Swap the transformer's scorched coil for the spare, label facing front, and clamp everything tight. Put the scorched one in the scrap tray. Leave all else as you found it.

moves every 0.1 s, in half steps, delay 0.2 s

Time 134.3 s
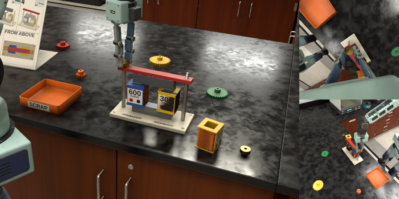C529 R488619521500600500556500583027e441508460

R503500503500394500500
R503500503499392499500
R502500504499392499500e524504487
R502500504499392499500
R502500504500392500500
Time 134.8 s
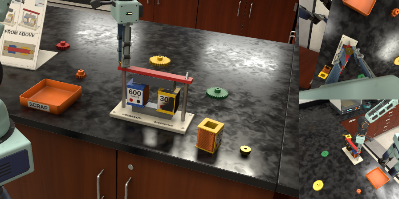C529 R488619520500600500458500591027e445508456

R502500504500390500500
R502500504500392500500
R500500506500394500500
R500500506500394500500
R500500506500392500500
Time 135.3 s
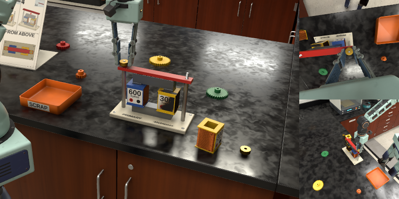C529 R488619520500600500401500511027e451509452

R500500506500392500500
R499500504500392500500
R499500504500392500500
R499500504500392500500
R499500504500394500500
